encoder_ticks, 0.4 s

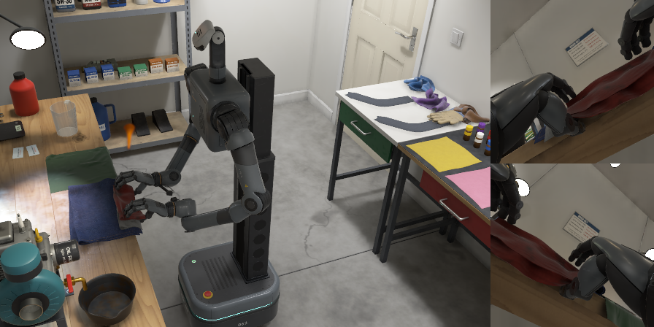R joints -12 27 -46 89 -117 -53 138, 452 -69 11, 88 7 -47, 47 -1 88, 54, tips 17 12 124, 27 82 125, 6 82 125, -16 83 121. L joints -13 32 -45 92 -115 -53 139, 447 104 8, 87 -6 -49, -49 0 -87, 55, tips 17 -11 124, 27 -82 125, 6 -83 125, -16 -83 121. Torso joints 675. Base. Camera 637 1774 1366, -31 -77 -56, -93 36 2
1913,2350,1524,3064,713,1445,3614,54,17,12,124,27,82,125,6,82,125,-16,83,121,1898,2412,1532,3094,740,1444,3628,55,17,-11,124,27,-82,125,6,-83,125,-16,-83,121,675,0,0,2048

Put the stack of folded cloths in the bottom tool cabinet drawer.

1910,2350,1530,3074,727,1462,3603,65,17,4,124,28,89,125,6,89,125,-17,90,121,1897,2413,1535,3099,749,1455,3616,65,17,-4,124,28,-89,125,6,-90,125,-17,-90,121,675,0,0,2048
